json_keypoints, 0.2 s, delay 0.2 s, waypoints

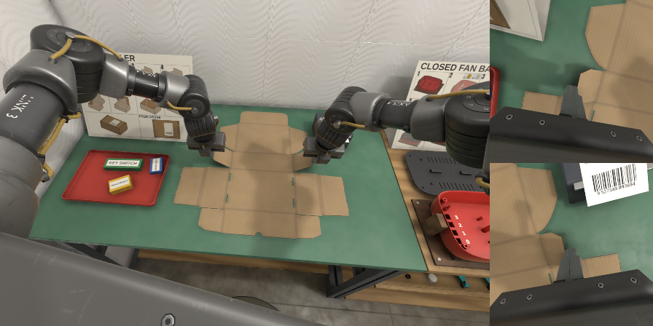R 640 -95 52, 26 3 -97, 16 -99 1, 0. L 582 251 52, 25 6 -97, 17 -99 -1, 0. Base. Head 14 54. Camera 120 18 692, 57 14 -81, 24 -97 0
{"right": {"points": [608.8, -98.9, 168.3, 638.1, -85.4, 52.3, 641.2, -105.2, 52.5]}, "left": {"points": [551.4, 244.6, 167.5, 583.5, 241.4, 51.5, 580.2, 261.1, 51.8]}, "base": [0.0, 0.0, 0.000], "head": [0.244, 0.944]}

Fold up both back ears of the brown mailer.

{"right": {"points": [600.4, -49.0, 184.5, 629.0, -31.5, 68.7, 633.1, -56.1, 68.6]}, "left": {"points": [560.0, 194.2, 184.0, 592.3, 189.5, 68.1, 589.1, 209.6, 68.1]}, "base": [-0.3, 0.0, 0.000], "head": [0.240, 0.931]}
